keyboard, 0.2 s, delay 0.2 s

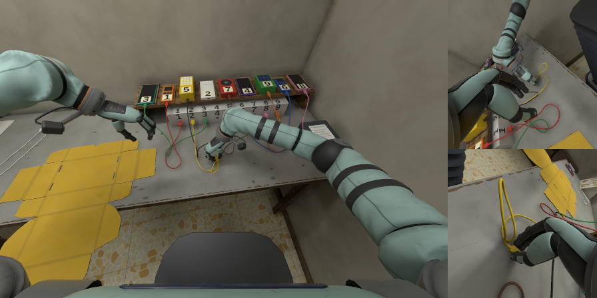R -30 522 336, 14 99 2, -97 14 -21, 10, tips 12 28 105, 20 50 105, 5 51 106. L -231 318 275, 0 100 0, -97 0 -26, 30, tips 12 -18 104, 20 -60 105, 5 -61 105. Base. Head 0 48. Camera 536, 0 81 59, 100 0 0

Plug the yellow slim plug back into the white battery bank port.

R> f1 j2 x10 thumb 1 1 -1 index -1 0 0
